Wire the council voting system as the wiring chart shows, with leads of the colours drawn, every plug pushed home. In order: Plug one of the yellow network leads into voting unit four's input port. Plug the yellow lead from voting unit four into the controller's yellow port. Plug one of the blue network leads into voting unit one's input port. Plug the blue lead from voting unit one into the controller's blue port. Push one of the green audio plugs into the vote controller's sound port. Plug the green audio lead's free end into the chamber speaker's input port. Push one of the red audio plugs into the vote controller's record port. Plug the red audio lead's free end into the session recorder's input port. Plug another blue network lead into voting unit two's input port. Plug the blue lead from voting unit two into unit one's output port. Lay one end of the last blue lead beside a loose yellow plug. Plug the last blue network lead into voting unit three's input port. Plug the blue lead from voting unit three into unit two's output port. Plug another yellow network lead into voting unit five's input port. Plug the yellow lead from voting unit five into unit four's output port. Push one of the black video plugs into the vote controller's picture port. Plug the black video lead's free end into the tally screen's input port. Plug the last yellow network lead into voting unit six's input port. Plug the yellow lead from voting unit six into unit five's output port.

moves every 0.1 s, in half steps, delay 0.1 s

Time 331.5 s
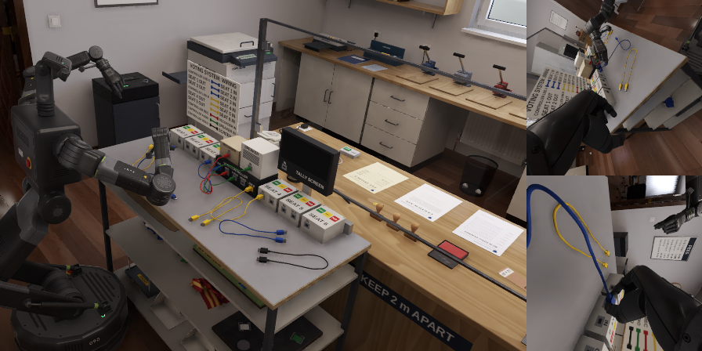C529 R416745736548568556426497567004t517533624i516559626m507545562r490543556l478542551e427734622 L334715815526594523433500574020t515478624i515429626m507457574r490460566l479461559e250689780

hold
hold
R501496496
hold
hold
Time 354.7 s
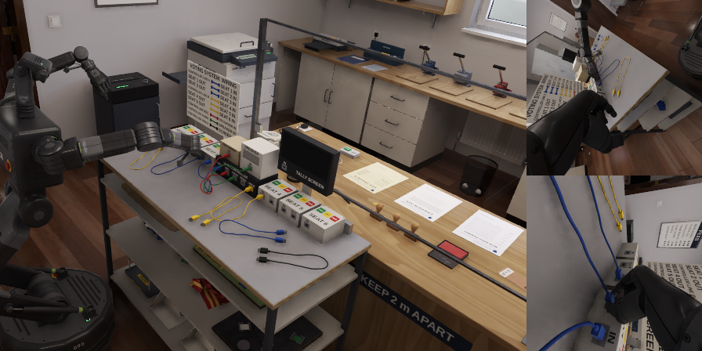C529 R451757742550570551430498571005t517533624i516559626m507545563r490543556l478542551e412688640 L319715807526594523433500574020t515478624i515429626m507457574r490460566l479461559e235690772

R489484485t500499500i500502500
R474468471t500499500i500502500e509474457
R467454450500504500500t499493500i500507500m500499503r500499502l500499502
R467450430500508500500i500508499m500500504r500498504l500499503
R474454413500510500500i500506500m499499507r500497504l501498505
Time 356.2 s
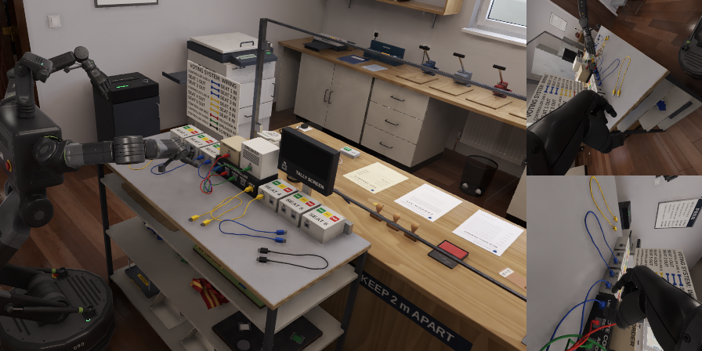C529 R453739687562569537450499586018t515524624i515570626m506544574r490540566l479539560e409679581 L319715807526594523433500574020t515478624i515429626m507457574r490460566l479461559e235690772

R570498415500516500500e487560442
R574500417500516500500e488558452
R575500419498518499500e488548462
R575498419498518499500e491542471
R574500420498518499500e492532477
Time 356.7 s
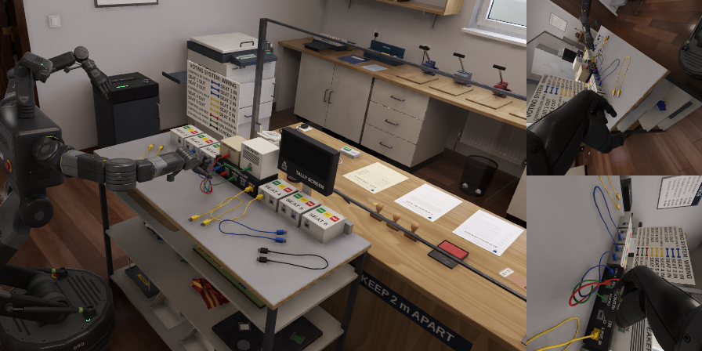C529 R473739664567570526464499593018t515524624i515570626m506544574r490540566l479539560e405693569 L319715807526594523433500574020t515478624i515429626m507457574r490460566l479461559e235690772

R575504419500516500500e493520485
R575504419500516500500
R571510421498516499500
R571516421500516497500
R569522421500514497500
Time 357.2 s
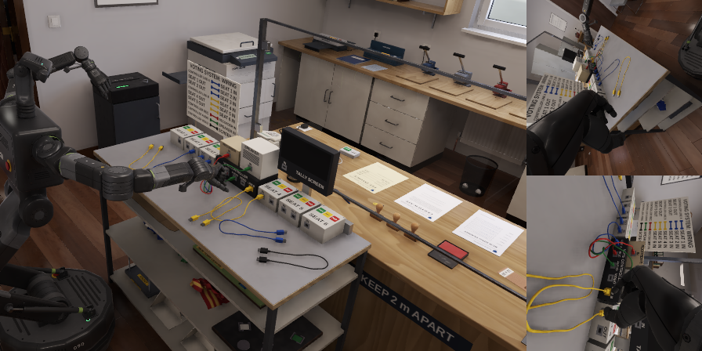C529 R491741645569570517477500597018t515524624i515570626m506544574r490540566l479539560e405697567 L319715806526594523433500574020t515478624i515429626m507457574r490460566l479461559e235690772

R567528423500514500500
R562530431500512500500
R550528444498510499500
R535520458
R520510475500504500500
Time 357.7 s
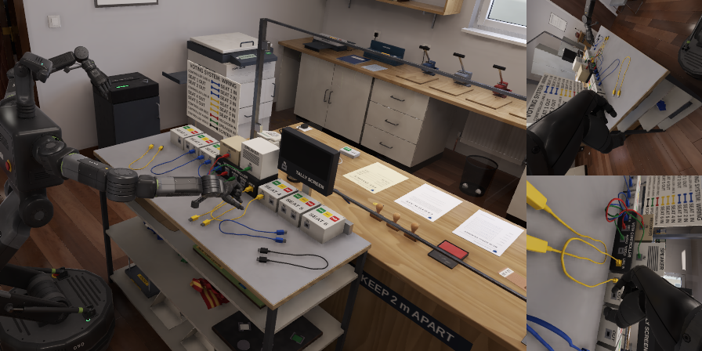C529 R506749627571570510487500599018t515524624i515570626m506544574r490540566l479539560e408700572 L320715806526594523433500574020t515478624i515429626m507457574r490460566l479461559e235690772

R509504487
hold
hold
hold
hold
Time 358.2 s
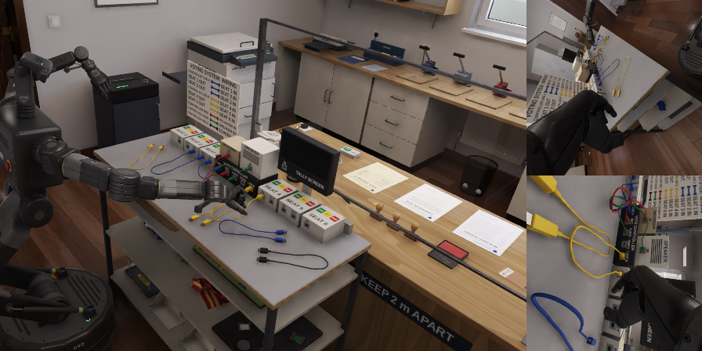C529 R508750625571570509488499599018t515524624i515570626m506544574r490540566l479539560e408700573 L319715806526594523433500574020t515478624i515429626m507457574r490460566l479461559e235690772

hold
R497496500
hold
R497496500
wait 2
B501498500
B505489500
B511476500
R505504496500500500500 B517462501
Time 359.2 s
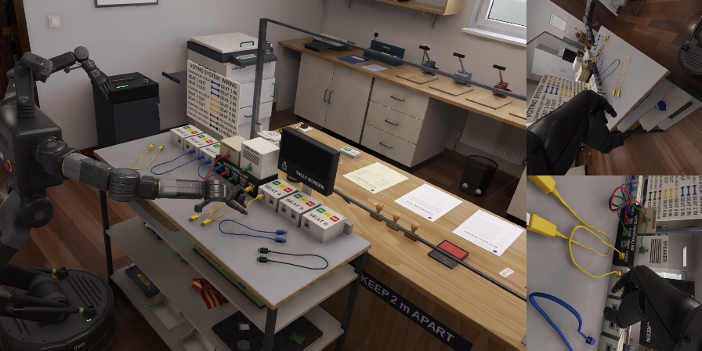C529 R510749625571569509488500599018t515524624i515570626m506544574r490540566l479539560e413700570 L321715806526594523433501574020t515478624i515429626m507457574r490460566l479461559e239690770

R512510494 B522453501
B524448500
B524450500
B521455500
B516466501
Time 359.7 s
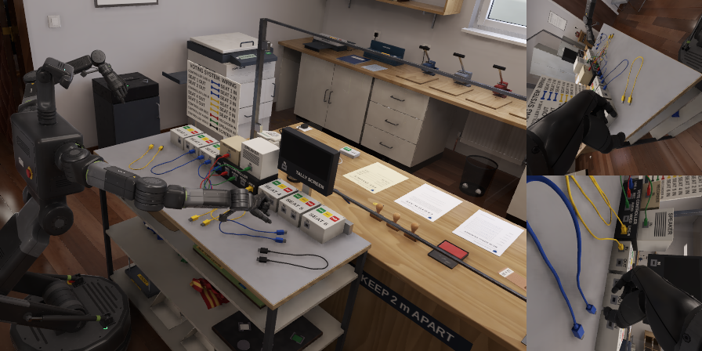C529 R537751613571570509488499599018t515524624i515570626m506544574r490540566l479539560e439700560 L348715794525594523433500574020t515478624i515429626m507457574r490460566l479461559e265689759

B509479500
hold
hold
hold
hold
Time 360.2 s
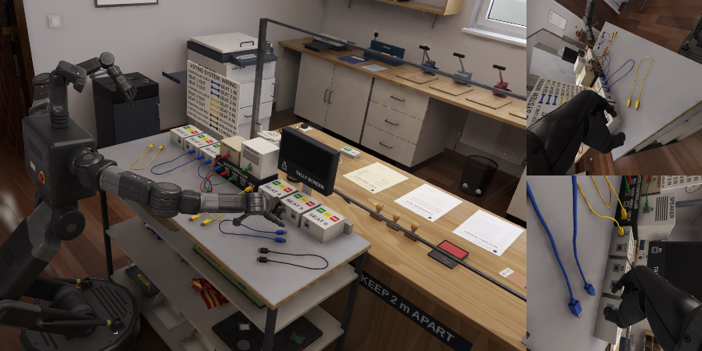C529 R543749611572569509487500599018t515524624i515570626m506544574r490540566l479539560e444700557 L354715792526594523433500574020t515478624i515429626m507457574r490460566l479461559e270690756

hold
hold
hold
hold
hold
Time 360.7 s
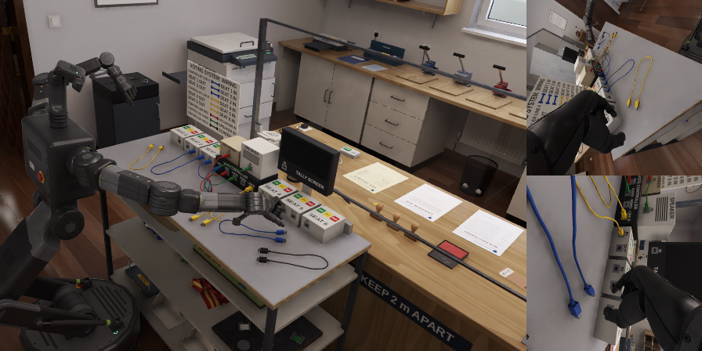C529 R544750610571570509488500599018t515524624i515570626m506544574r490540566l479539560e444700557 L355715791525594523433500574020t515478624i515429626m507457574r490460566l479461559e270689756

hold
R498510503500498500500i500498500
R497524505t500502500i501495499
R496540509500496500500t500508499i501490498m500500498r500500498l500500498
R495546511500494500500t500501500i500498499m500500501r499500500l501500500
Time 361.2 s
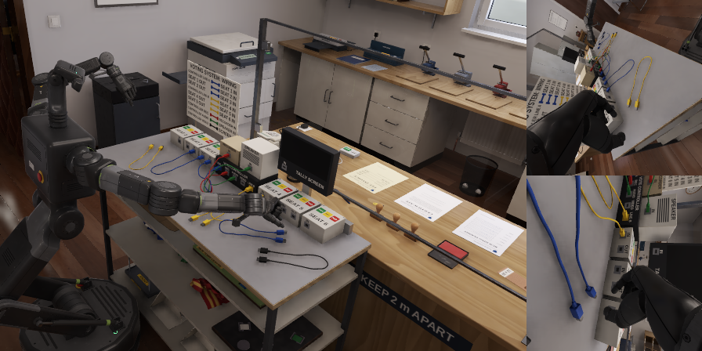C529 R544753611571570510486500599015t515525624i516567625m506544574r490540566l479539559e444702559 L355715791525594523433500574020t515478624i515429626m507457574r490460566l479461559e270690756

R495548511501494498500i499503501m500500501l500500501
R497542505r500500501l500500501
R497530500500498500500
R497518500
hold
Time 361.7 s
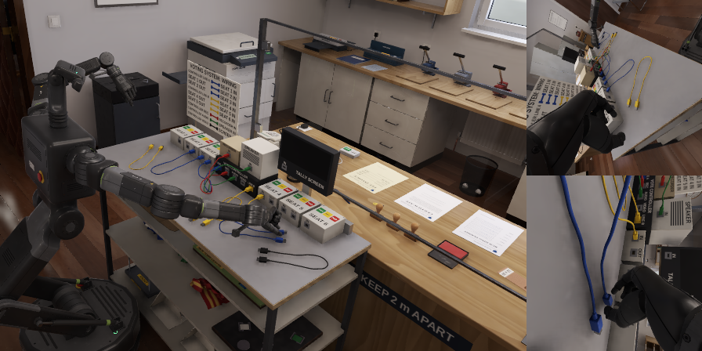C529 R543764613571570513483500599015t515526624i515568626m506544574r490540566l479539560e446706561 L355715791525594523433500574020t515478624i515429626m507457574r490460566l479461559e270690756

hold
hold
Rt500502501i500496500
R498498499t500504501i500494500
Rt500505500i501494500
Rt500506500i501493500
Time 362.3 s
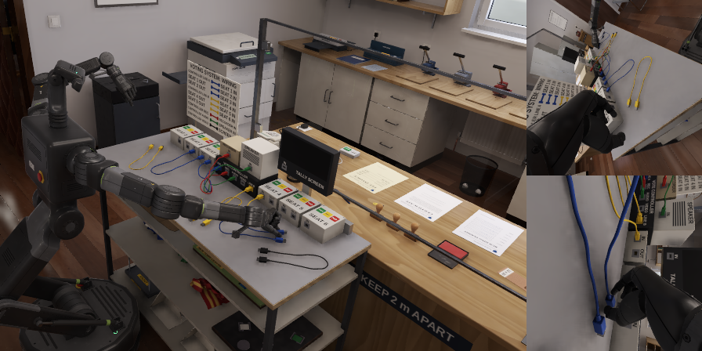C529 R543765613571570513483500599010t515528625i515564626m506544574r490540566l479539560e446706561 L355715791525594523433500574020t515478624i515429626m507457574r490460566l479461559e270690756

Rt500505500i501494500
Rt500505500i501493500
Rt500502499i500497499
Rt500510497i501489496m500500499r500500499l500500499
Rt502518493i503482492m500500497r500500497l501500497
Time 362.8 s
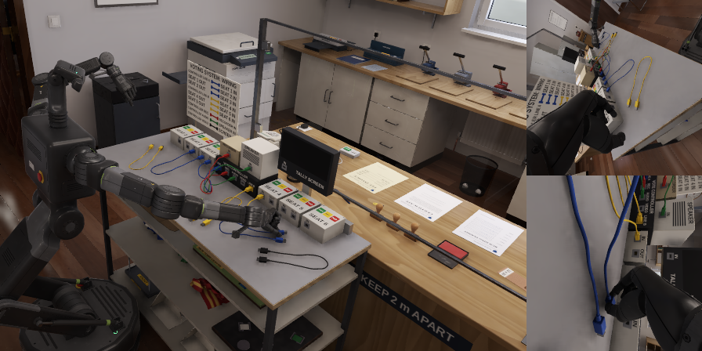C529 R543765613571570513483500599003t515533625i516558626m506544574r490540566l479539559e446706561 L355715791525594523433500574020t515478624i515429626m507457574r490460566l479461559e270690756

Rt502524491i504478490
Rt503523491m500500497r500500497l501501497
Ri503478490m500500497r500500497
Rm500500497r500500497l500500498
Rm500500497r500500497l500500498
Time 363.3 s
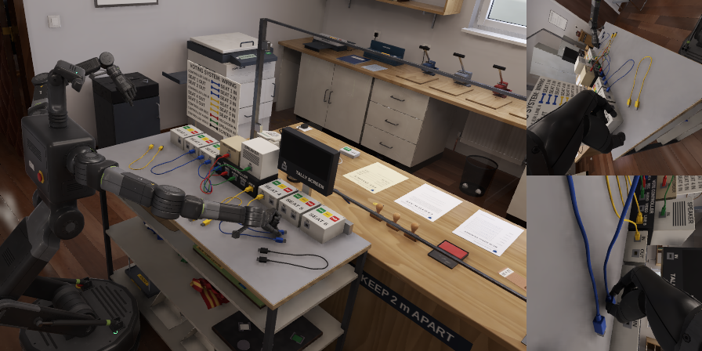C529 R543765613571570513483500599001t515534624i518557626m506544569r490540562l479540555e446706561 L355715791525594523433500574020t515478624i515429626m507457574r490460566l479461559e270690756

R497496500
R497480500m500500497r500501497l500501498
R497460500
R493438500500490500500t504522492m500500497l500501498
R482428502500478500500r500501499
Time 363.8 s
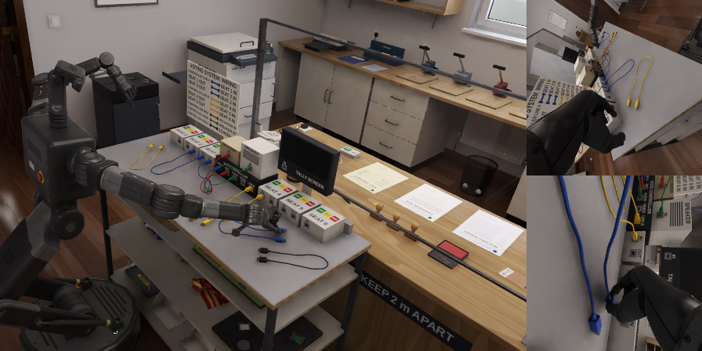C529 R543760613571570513482500598001t515534624i518557626m506544565r490541558l479541552e445704560 L355715791525594523433500574020t515478624i515429626m507457574r490460566l479461559e270690756

R460438508500470500500
R437456516500466500500m500501499r499501499l500501499
R423474521500464500500
R420484522500462500500
R423492521500462500500t505523491r500502499
